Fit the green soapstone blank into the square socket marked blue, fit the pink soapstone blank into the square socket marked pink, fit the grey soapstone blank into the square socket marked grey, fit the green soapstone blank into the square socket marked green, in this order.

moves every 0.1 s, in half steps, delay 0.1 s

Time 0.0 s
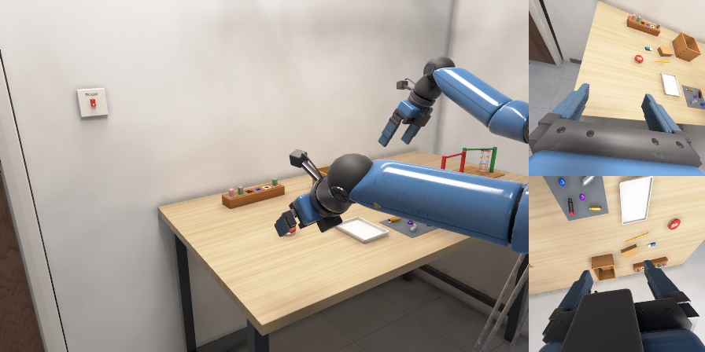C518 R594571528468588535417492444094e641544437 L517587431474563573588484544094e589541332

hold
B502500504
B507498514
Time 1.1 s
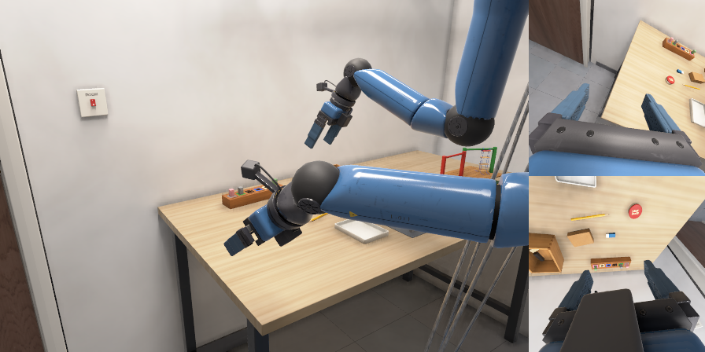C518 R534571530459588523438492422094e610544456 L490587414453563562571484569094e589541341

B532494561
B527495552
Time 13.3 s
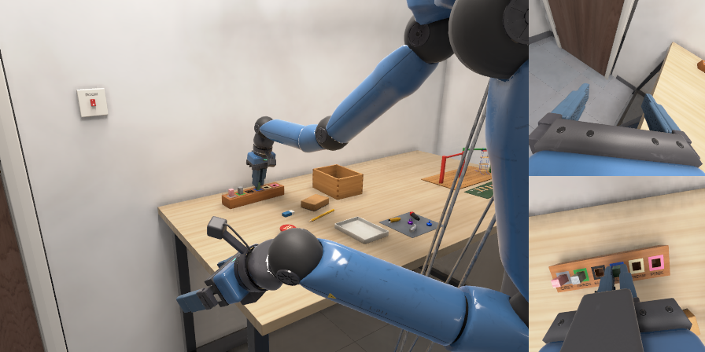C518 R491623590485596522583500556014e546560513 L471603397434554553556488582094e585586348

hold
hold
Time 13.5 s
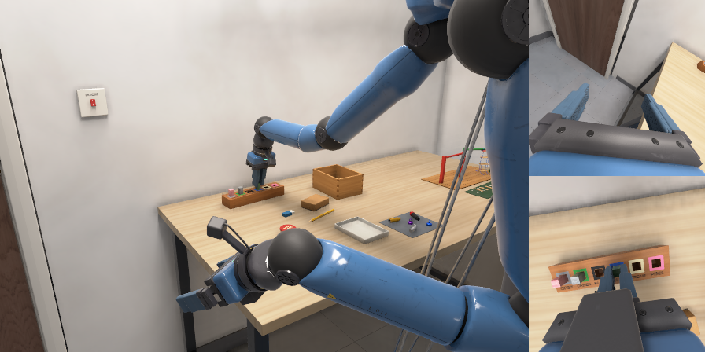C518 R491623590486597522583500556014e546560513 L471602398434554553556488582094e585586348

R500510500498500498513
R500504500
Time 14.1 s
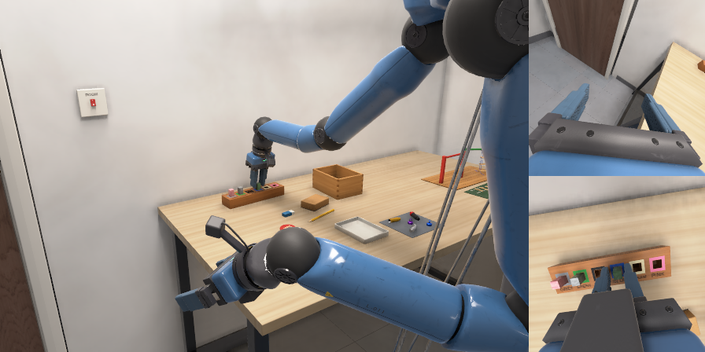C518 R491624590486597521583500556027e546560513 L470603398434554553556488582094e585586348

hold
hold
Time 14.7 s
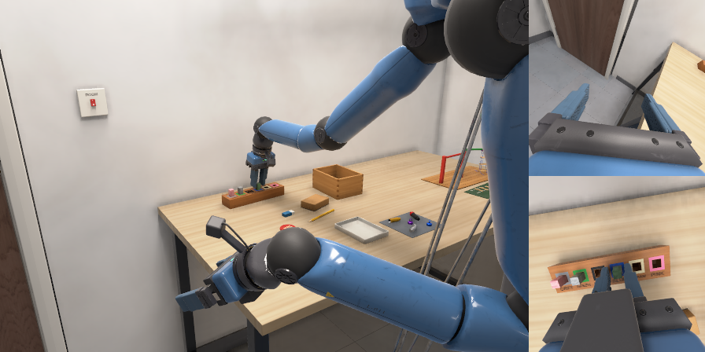C518 R491623590486597521583500556027e546560513 L470603398434554553556488582094e585586348

R484464490
R469476478
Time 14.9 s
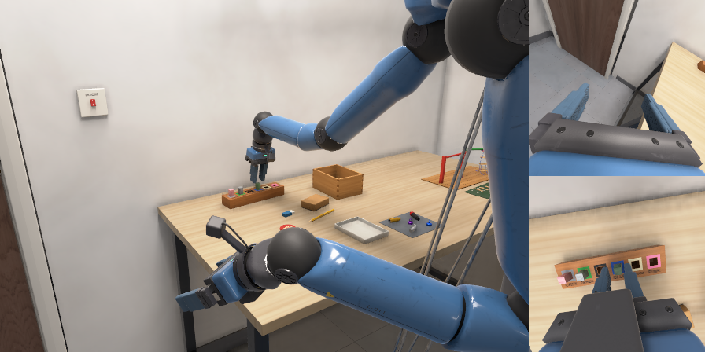C518 R491618590486597521583500556027e546560513 L470603398434554553556488582094e585586348

R449488467
R435496457502500502500
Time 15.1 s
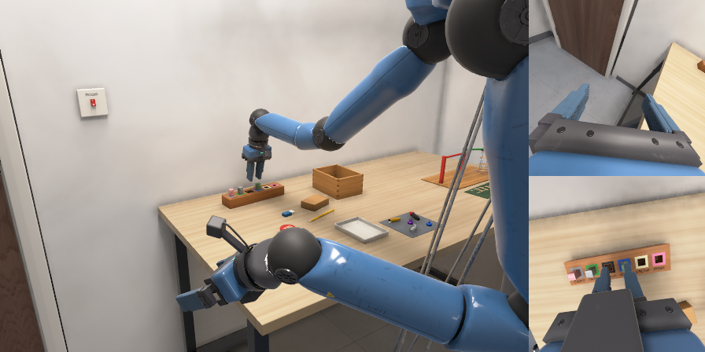C518 R486616587486597521583500556027e545560512 L470603398434554553556488582094e585586348

R429500451
R431500453
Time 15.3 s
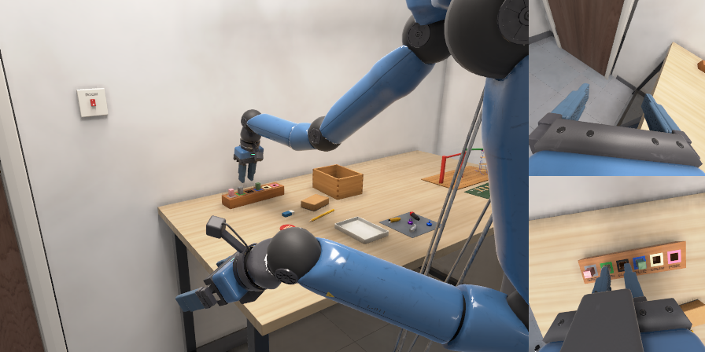C518 R479616582486597522583500556027e542559510 L470603398434554553556488582094e585586348

R444502461
R462508471
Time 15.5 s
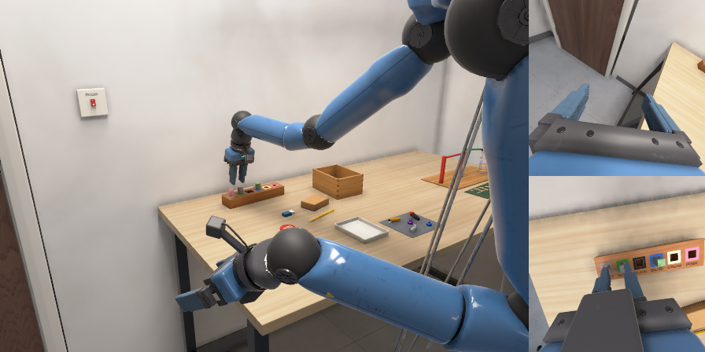C518 R471616577486597522583500556027e537558508 L470603398434554553556488582094e585586348

R480510487
R494510497
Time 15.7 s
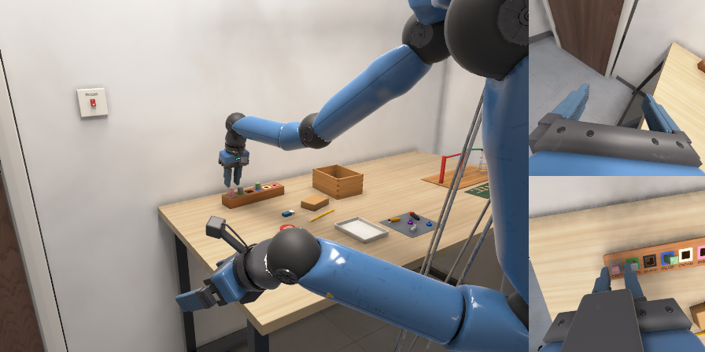C518 R468617574486597522583500556027e535556507 L470603398434554553556488582094e585586348

hold
hold
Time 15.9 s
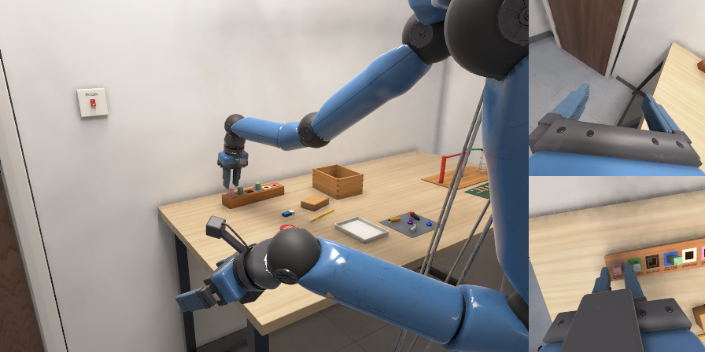C518 R467618574486597522583500556027e534556507 L470603398434554553556488582094e585586348

hold
R500520500
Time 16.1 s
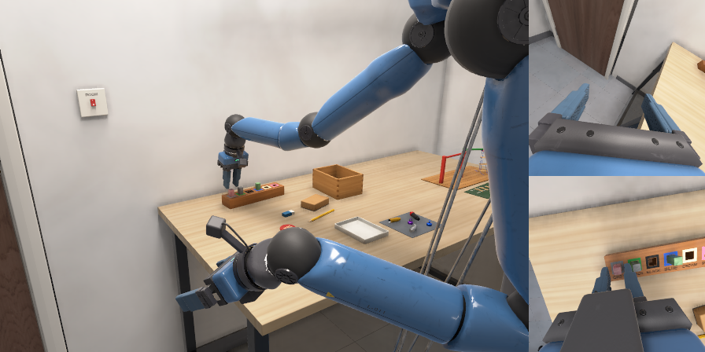C518 R468618574486597522583500556027e534556507 L470603398434554553556488582094e585586348

R500538500
R500534500
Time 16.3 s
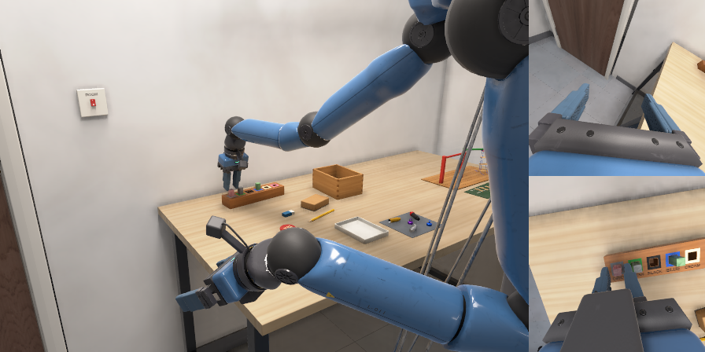C518 R468621574486597522583500556027e534556507 L470603398434554553556488582094e585586348

R500520500
R500508500
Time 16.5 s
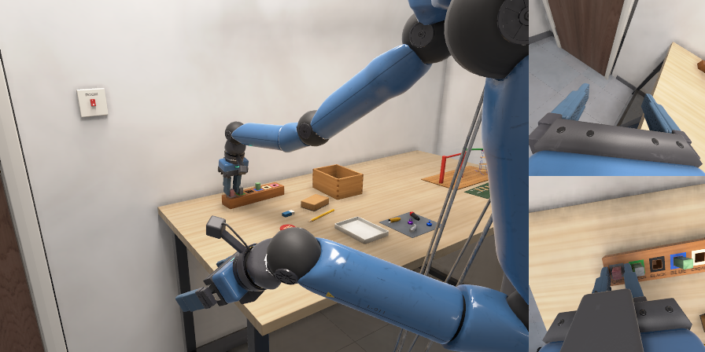C518 R467625574486597522583500556027e534555508 L470603398434554553556488582094e585586348

hold
hold
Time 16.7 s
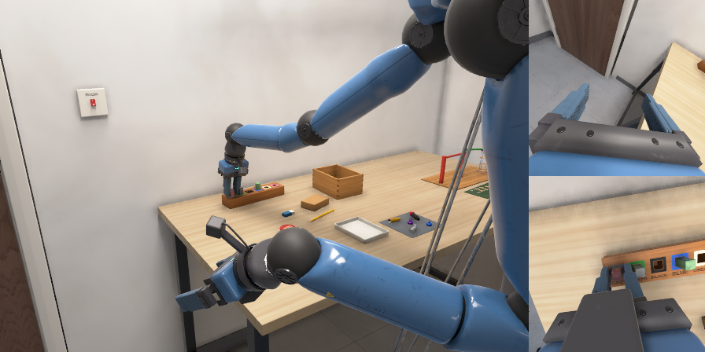C518 R467626574486597522583500556027e534554508 L470603398434554553556488582094e585586348

hold
R500500500500500500483
hold
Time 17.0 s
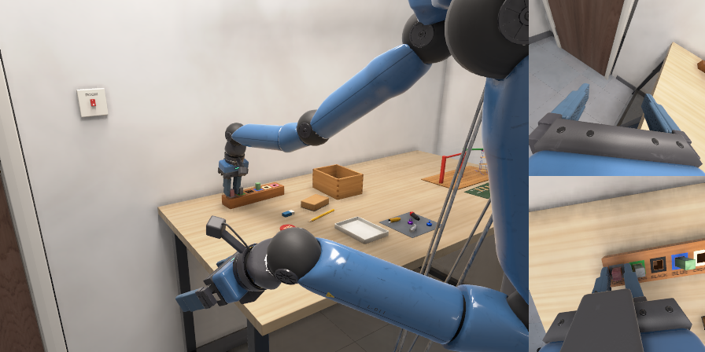C518 R467625574485597522583500556027e534554508 L470603398434554553556488582094e585586348

hold
hold
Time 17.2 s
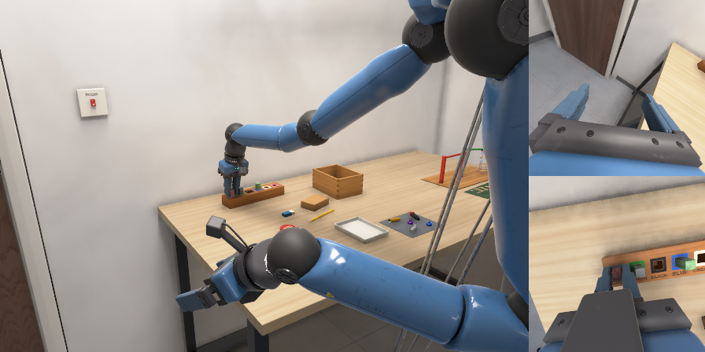C518 R467626574486597522583500556015e533554508 L470603398434554553556488582094e585586348

R500500500500500500494
hold
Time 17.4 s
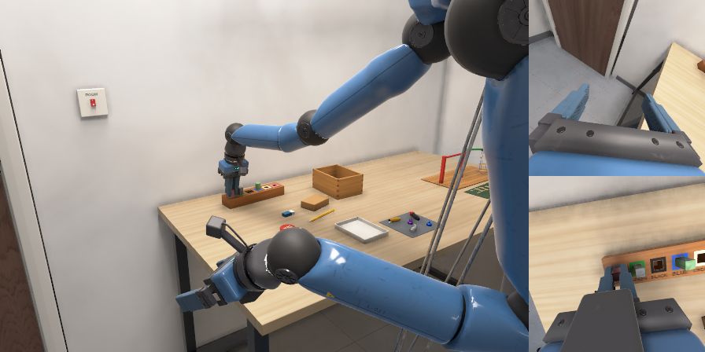C518 R467626574486597522583500556014e533554508 L470603398434554553556488582094e585586348

R500496500
R500484500
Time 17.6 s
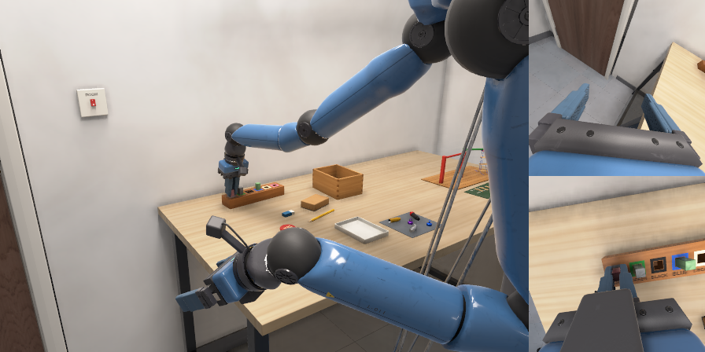C518 R467625574486597522583500556014e533554508 L470603398434554553556488582094e585586348

R500468500
R502450500
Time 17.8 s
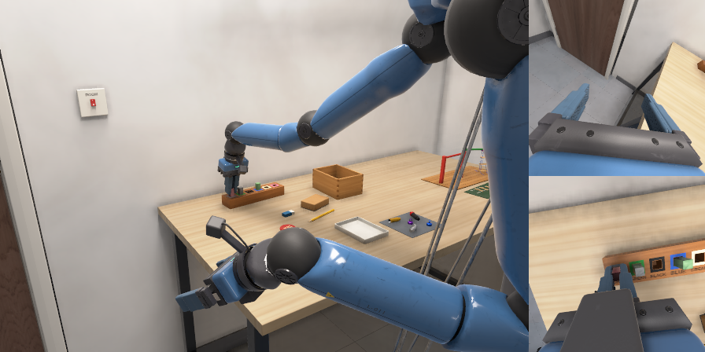C518 R467623574485597522583500556014e534555508 L470603398434554553556488582094e585586348

R504438501
R520446511502500500500
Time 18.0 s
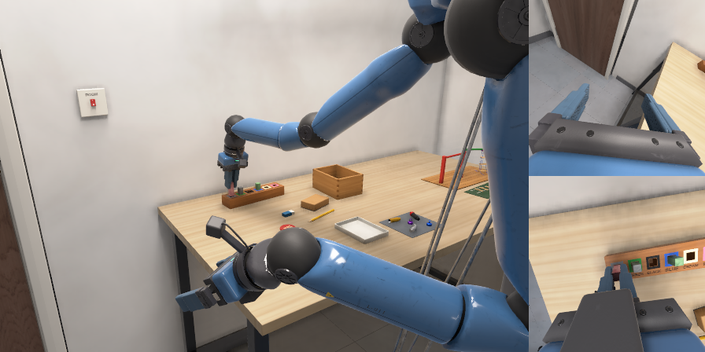C518 R467617575485596522583500556014e534556507 L470603398434554553556488582094e585586348

R540460525504500499500
R562480542506500499500
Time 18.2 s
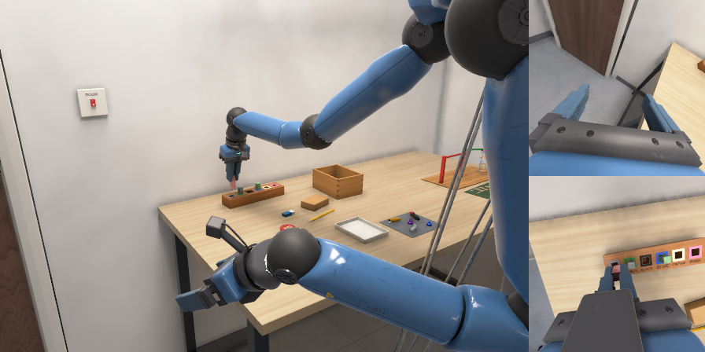C518 R470612576485596523583499556014e536557507 L470603398434554553556488582094e585586348

R580494555506500497500
R589500560508500497500
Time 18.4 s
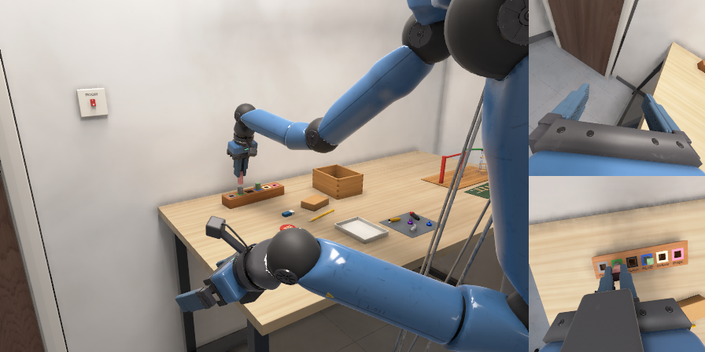C518 R478610581486596525583498556014e539560508 L470603398434554553556488582094e585586348

R589500558508500499500
R589498558508500499500
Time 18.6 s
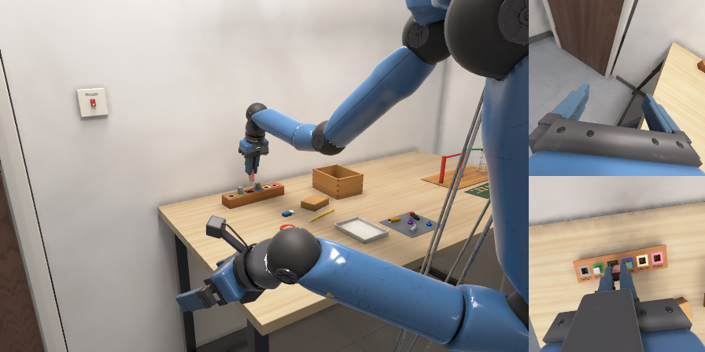C518 R488610588487595528583496556014e544562509 L470603398434554553556488582094e585586348

R585502557508500499500
R569524547508500499500
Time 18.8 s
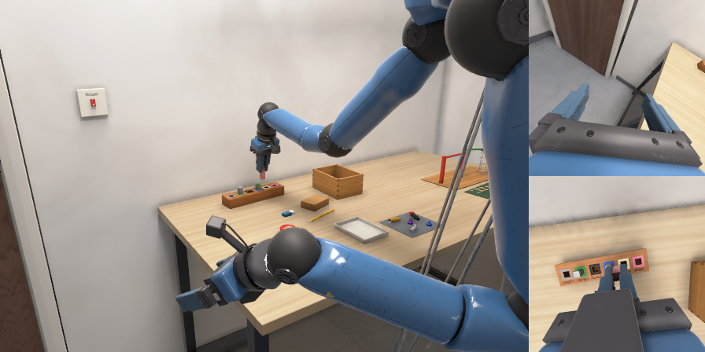C518 R498610594487594530583494556014e549564511 L470603398434554553556488582094e585586348

R551544533
R527536516
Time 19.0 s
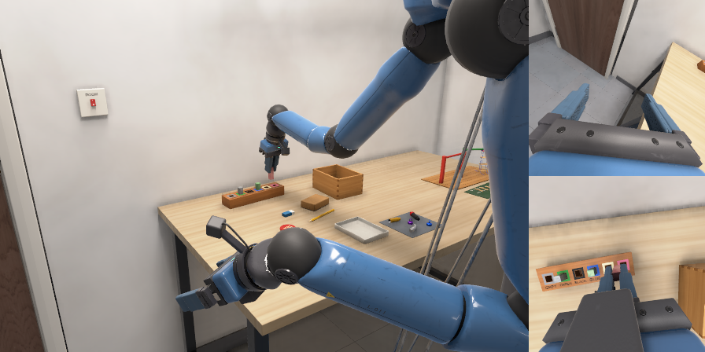C518 R505614599487594532583492556014e553565512 L470603398434554553556488582094e585586348

R507516505502500498500
hold
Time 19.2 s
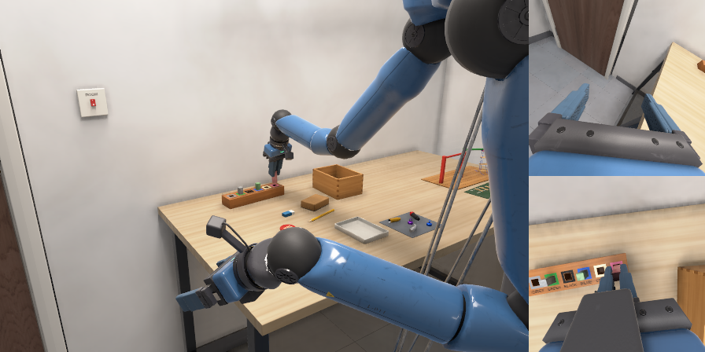C518 R507617600487594533583492556014e555565512 L470603398434554553556488582094e585586348

hold
hold
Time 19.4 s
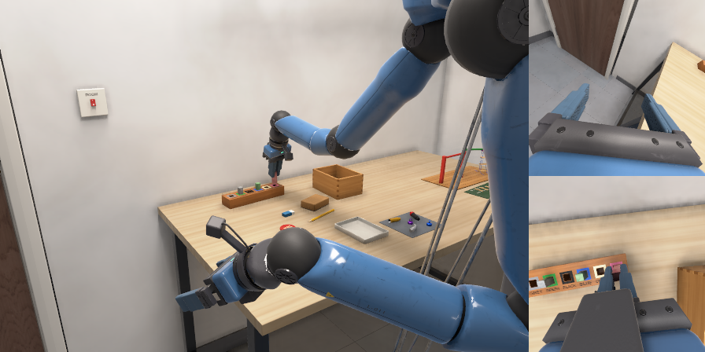C518 R507617600488593533583491556014e555565512 L470603398434554553556488582094e585586348

hold
R500506500
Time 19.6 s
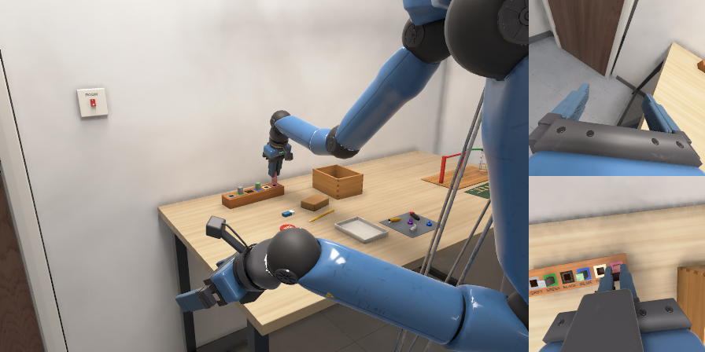C518 R507617600488593533583491556014e555565512 L470603398434554553556488582094e585586348

R500512500
R500510498
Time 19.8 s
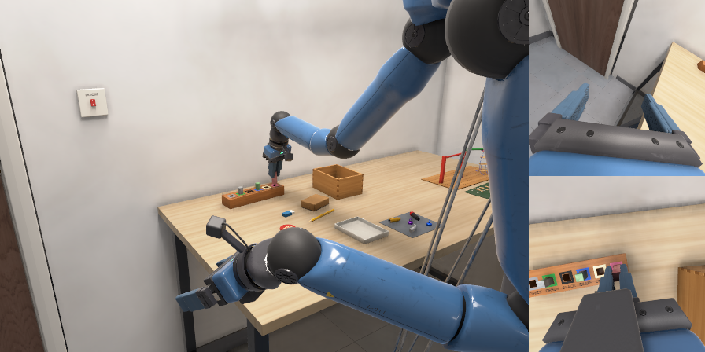C518 R507618600488594533583491556014e555565512 L470603398434554553556488582094e585586348

R499504496
R499502496
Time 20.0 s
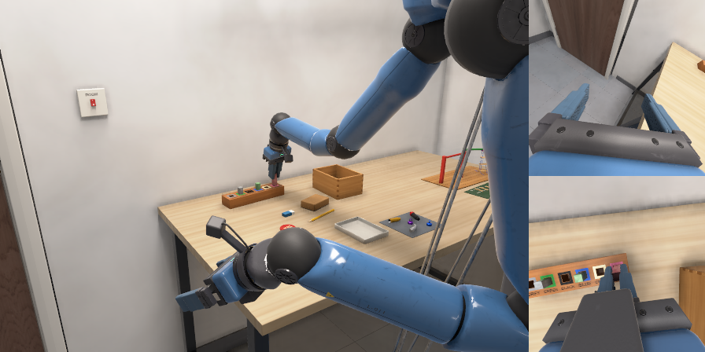C518 R507619600488594533583491555014e555565512 L470603398434554553556488582094e585586348

R499502496
R499504496496500501500
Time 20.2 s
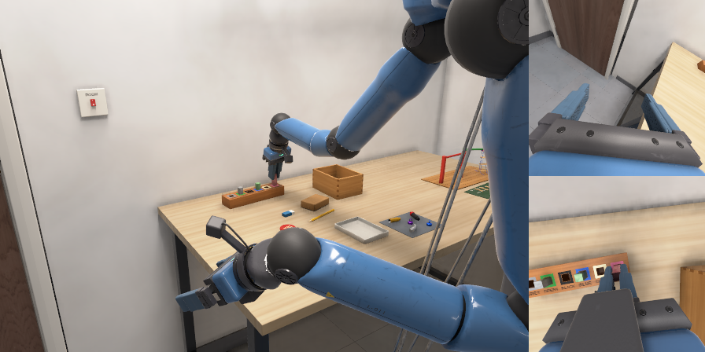C518 R507619600488594533583491555014e555566512 L470603398434554553556488582094e585586348

R500508498494500501500
hold
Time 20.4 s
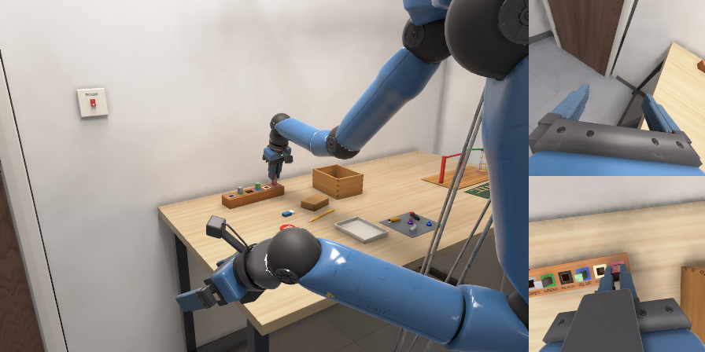C518 R507620600488594532583492556014e555566512 L470603398434554553556488582094e585586348

hold
R500498500
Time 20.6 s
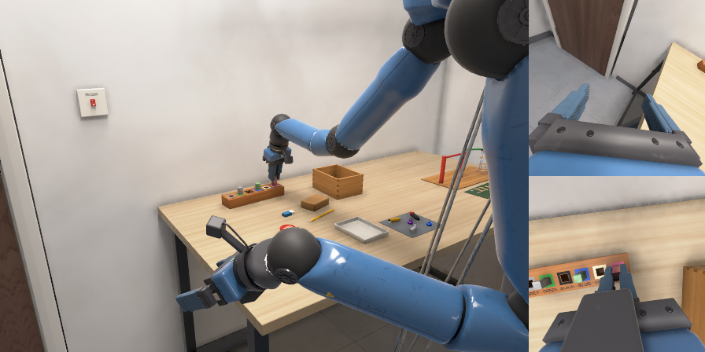C518 R507621600488594531583493556014e555565512 L470603398434554553556488582094e585586348

hold
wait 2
R501510504490500503500
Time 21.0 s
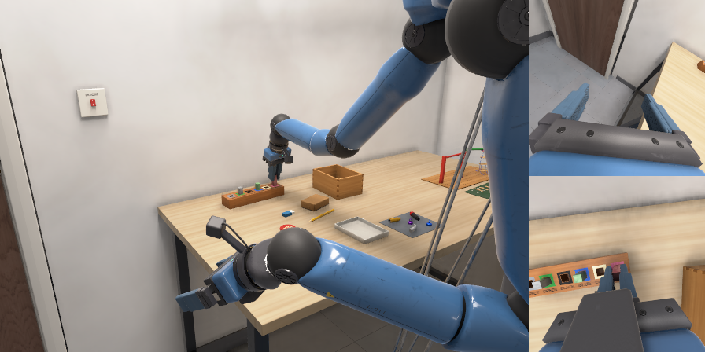C518 R507621600488594531583493556014e554565512 L470603398434554553556488582094e585586348

R501520506484500504500
R503522504486500504500
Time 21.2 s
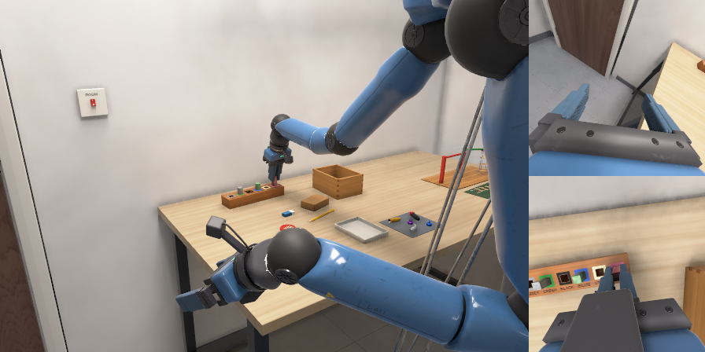C518 R507622600486595527583496556014e554564514 L470603398434554553556488582094e585586348

R502520502492500501500
R500510502496500501500
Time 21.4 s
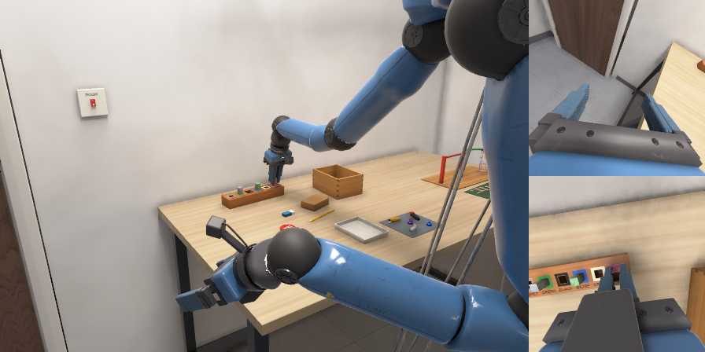C518 R507625600485596522583500556014e554561517 L470603398434554553556488582094e585586348

hold
hold
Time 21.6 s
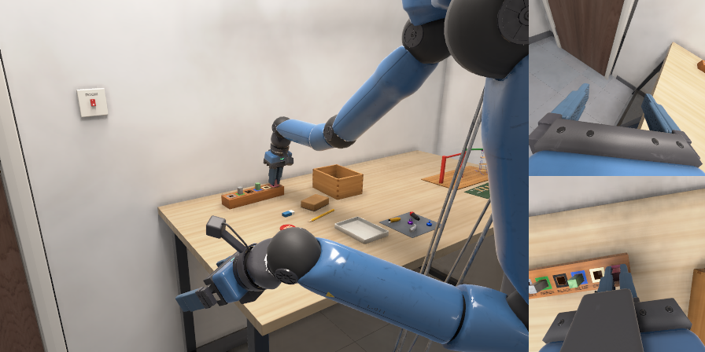C518 R507625601485597521583500556014e554559518 L470603398434554553556488582094e585586348

R502500500500500500513
hold
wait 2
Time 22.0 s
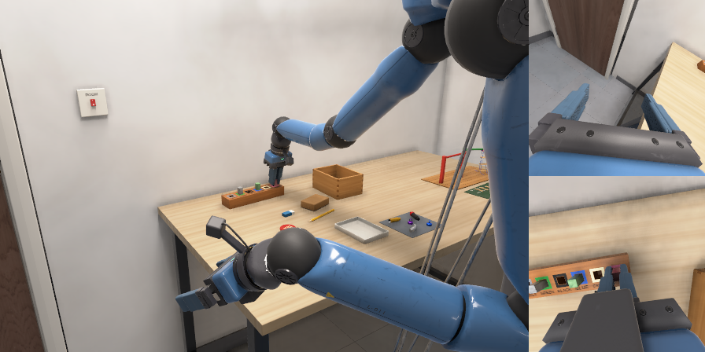C518 R507626601485597521583500556014e554559518 L470603398434554553556488582094e585586348

hold
hold
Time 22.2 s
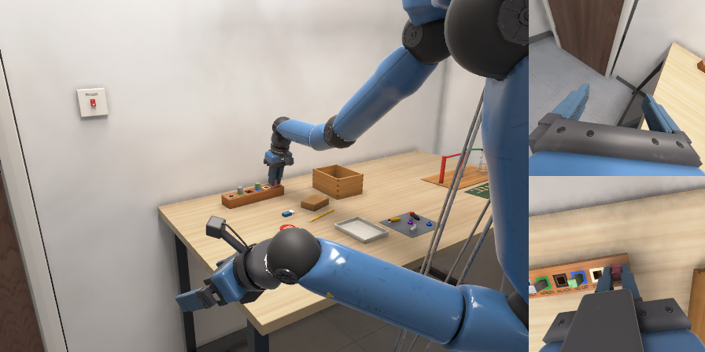C518 R507626601485597521583500556026e554559518 L470603398434554553556488582094e585586348

R500494500
R498470500
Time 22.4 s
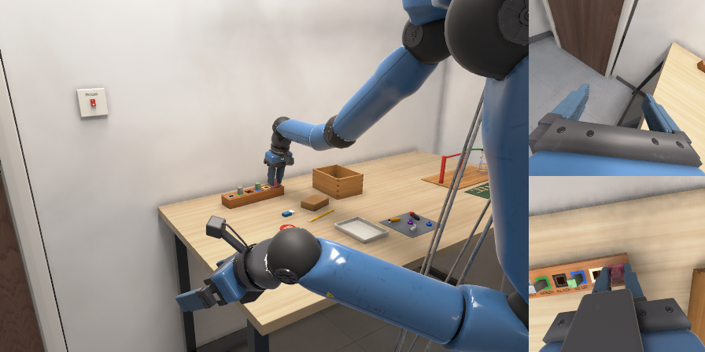C518 R507626601485597521583500556027e554559518 L470603398434554553556488582094e585586348

R496450499
R484454488
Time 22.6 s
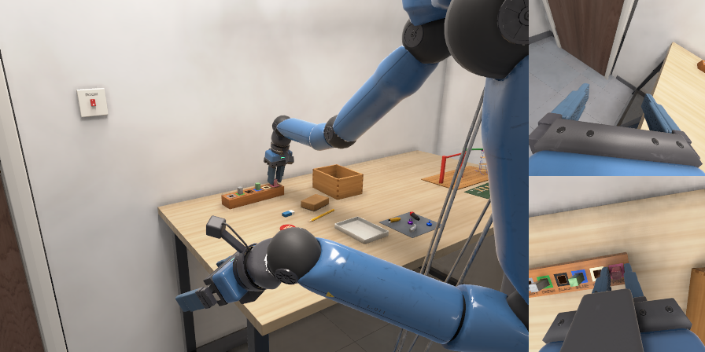C518 R507623601485597521583500556027e554560518 L470603398434554553556488582094e585586348

R471472478
R451488466
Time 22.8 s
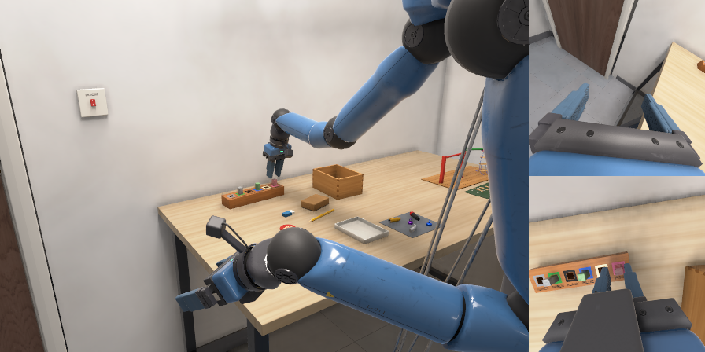C518 R505617600485597521583500556027e553560517 L470603398434554553556488582094e585586348

R433496457
R429500451
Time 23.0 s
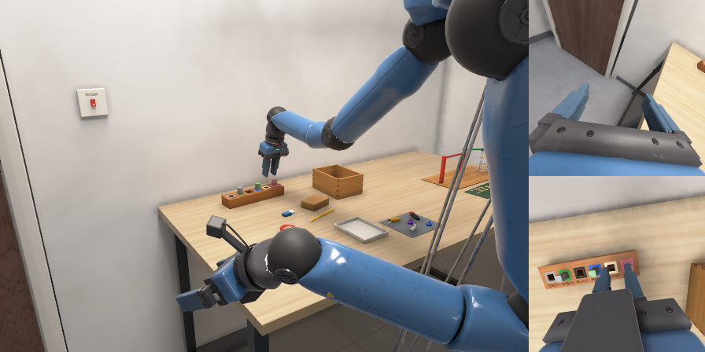C518 R500616596485597521583500556027e551560516 L470603398434554553556488582094e585586348

R429500451
R429498451
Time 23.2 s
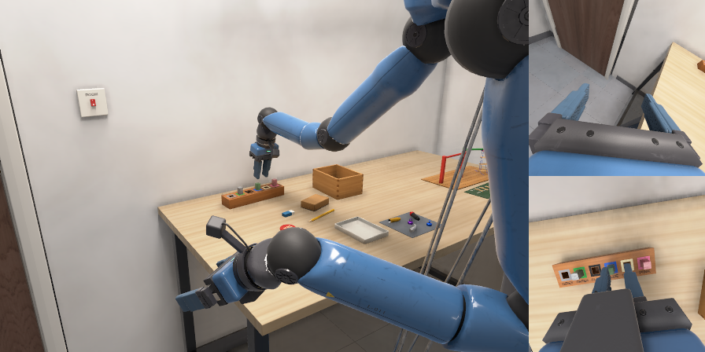C518 R492616591485597521583500556027e547560513 L470603398434554553556488582094e585586348

R433498455
R446504461
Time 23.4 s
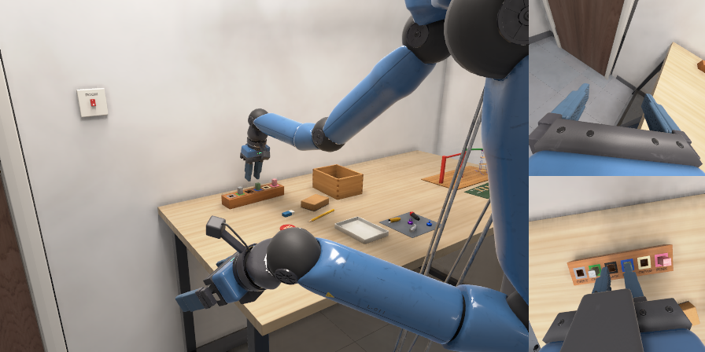C518 R484616586485597521583500556027e543560511 L470603398434554553556488582094e585586348

R460508473
R478510487
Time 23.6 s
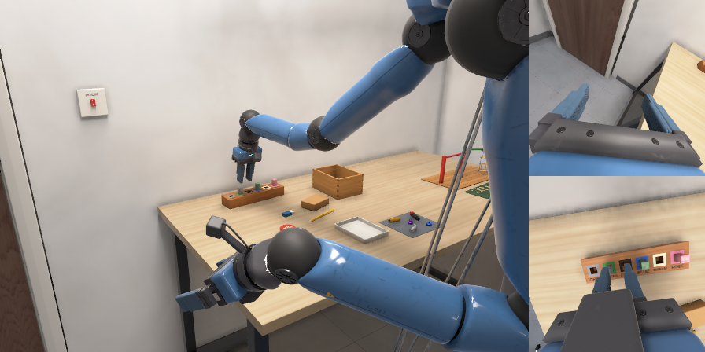C518 R478616581485597521583500556027e540559509 L470603398434554553556488582094e585586348

R494510497
R502506500
